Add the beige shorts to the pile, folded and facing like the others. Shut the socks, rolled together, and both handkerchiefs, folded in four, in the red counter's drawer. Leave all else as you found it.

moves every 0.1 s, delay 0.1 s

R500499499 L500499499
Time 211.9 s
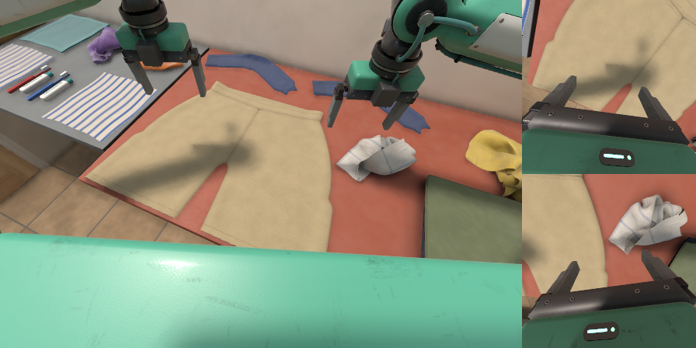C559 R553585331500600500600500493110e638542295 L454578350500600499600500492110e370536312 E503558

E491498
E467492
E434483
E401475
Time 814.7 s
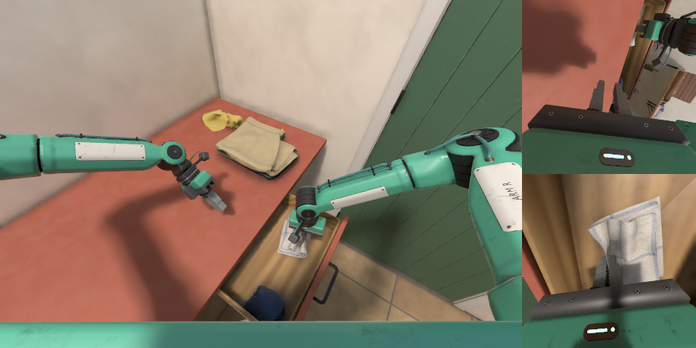C548 R541681331512599495409514540003e609572320 L471642338561572466562430465016e371559309 E500548

hold
hold
hold
R501500499
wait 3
R502498499499500499510
R504497498499500498523
R505495498499500498500
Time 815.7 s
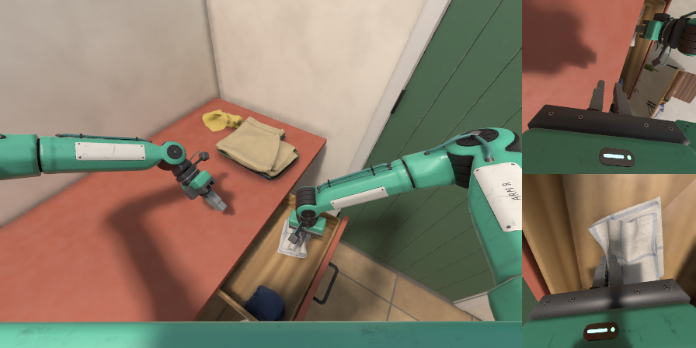C548 R541681331513599494409514540004e609572320 L471642338561572466562430465016e371559309 E500548

R505493497499500498504
R506491496
R508490496
R509489496
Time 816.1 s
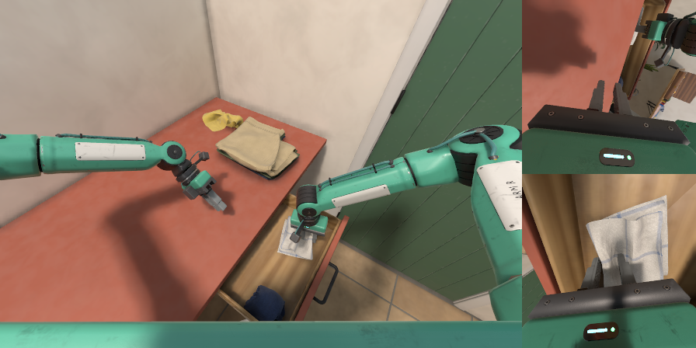C548 R544679330516599493410517539030e610570320 L471642338561572466562430465016e371559309 E500548

R509488496
R506484497
R502480498501500502500
R497475499503500507500
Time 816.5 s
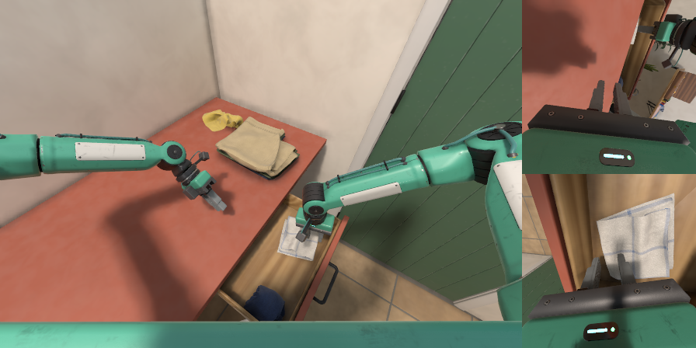C548 R547673329516599493410517539030e614566318 L470642338561572466562430465016e371559309 E500548

R494471499505500511500
R493470500505500512500e521484486
R493474500504500510500e519488487
R495484500503500506500e512493492
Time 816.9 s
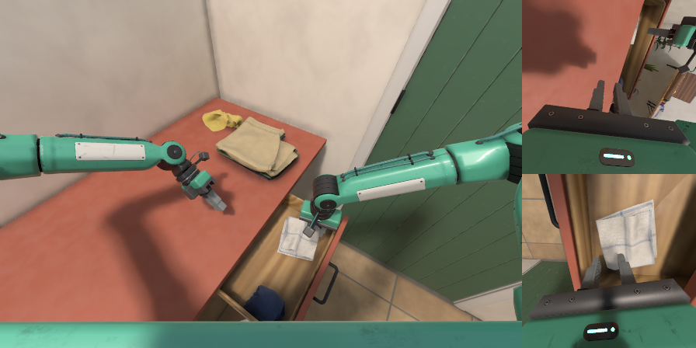C548 R545662329502600499408503540030e622560313 L470642338561572466562430465016e370559309 E500548

hold
hold
hold
B500501499
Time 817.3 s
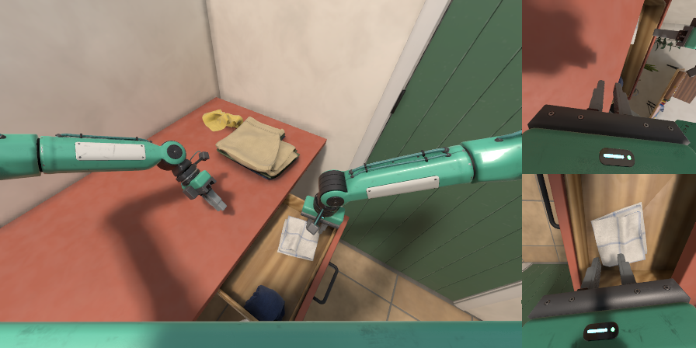C548 R544658329497600502408497540030e625558310 L471642338561572466562430465016e371559309 E500548

B502509490
B505524474
B508539459
B510548450
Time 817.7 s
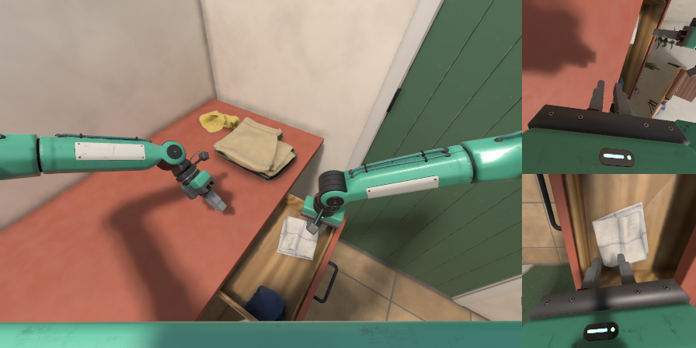C548 R543658329497600502408496540030e623558311 L470642338560572466563431464016e369559309 E500548

L496500499500500500500 B510548450
B508542456
B506530469
B503512486
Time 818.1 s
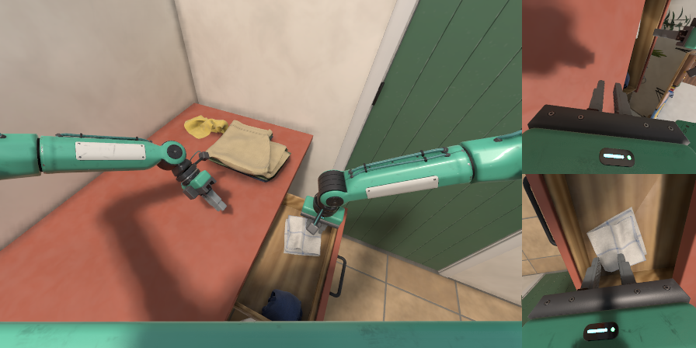C548 R544658329498600502408497540030e626558310 L471642338561572466562430465016e372558309 E500548

R503499499500500501500
hold
hold
R498499499
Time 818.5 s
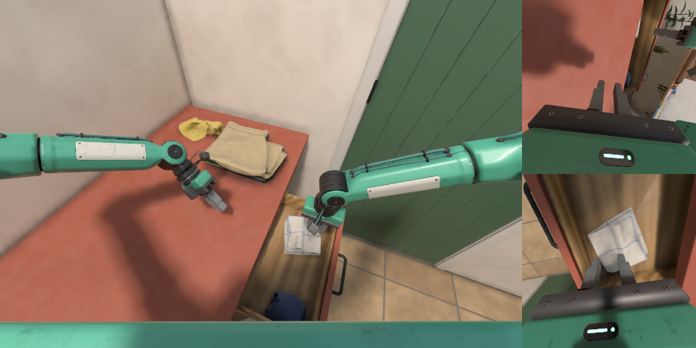C548 R544658329497600501408496540030e625558310 L471642338560572466563431464016e370558309 E500548

hold
hold
hold
L501499499
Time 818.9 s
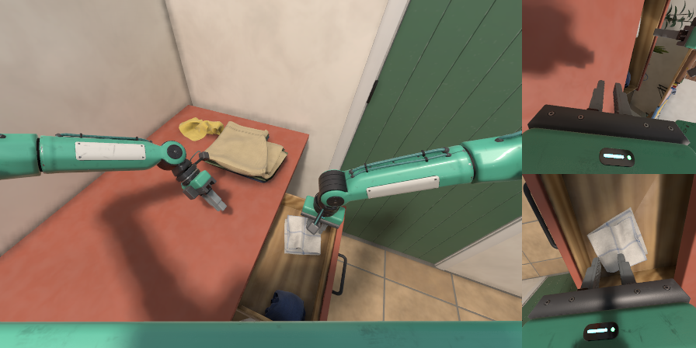C548 R544658329497600501408497540030e626558310 L471642338560572466563431465016e371558309 E500548

hold
hold
R499497499500502501500 L498496501502501501500
R497493499499504503500 L495492503504502503503
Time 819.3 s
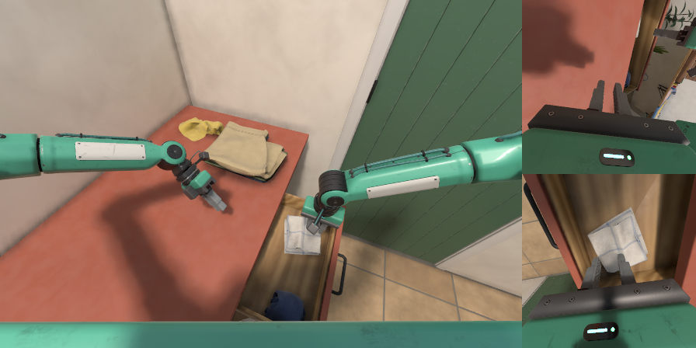C548 R544658329497600501408496540030e625558310 L470642338560572466563431465016e371558309 E500548

R495490500499506504500 L493488505506503504500
R494487500498507506500 L491485508508504505500
R493484500498509507500 L487481511510505507500
R492482500497511508500 L485479513511506508500
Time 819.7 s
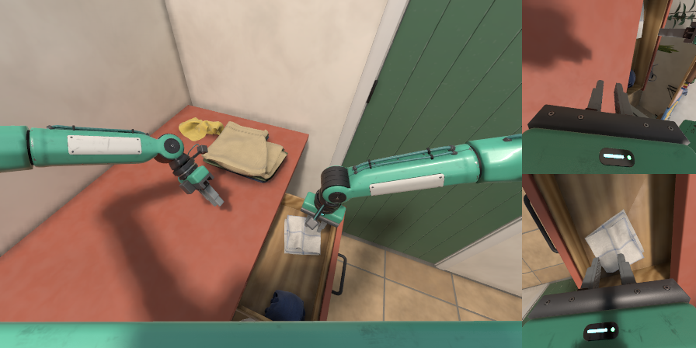C548 R542654329491600500412492547030e628558308 L468638341555578470564437456019e370553308 E500548

R490482501497512509500 L485479514512507509500e503474499
R490482501497513509500 L486481515512507509504e505474500
R490482501497513509500 L486482516513507509500
R491483500497512509500 L486485515513507509500
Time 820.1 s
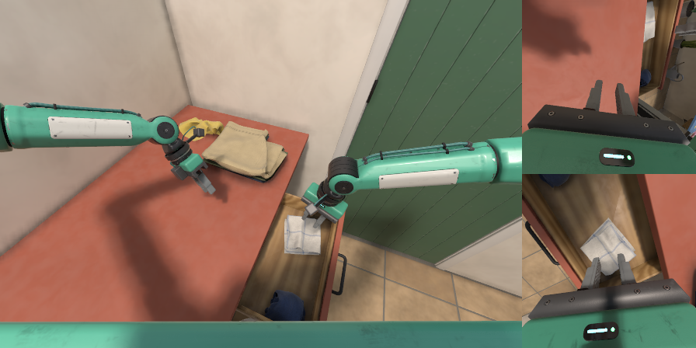C548 R538647330478598498423484562030e632557304 L461629348542588480566455440023e370542307 E500548

R490483500497512509500 L486489515512507509500
R490483501497512509500 L486492516512506508503
R490484501497512509500 L486495517512506508500
R490485501497512509500e506498494 L487497516512506508500
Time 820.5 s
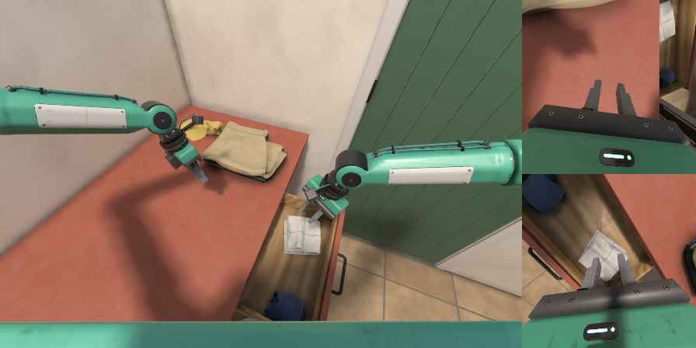C548 R534639330465594499439478576030e636557301 L455624355529595493564475427026e371535306 E500548

R491485501497513510500 L487497515512506508500e502497501
R491484500497513510500 L488497516512506508500e499503500
R491485500497513509500 L488498515511506508500
R491484501497513509500 L488497516511506508504
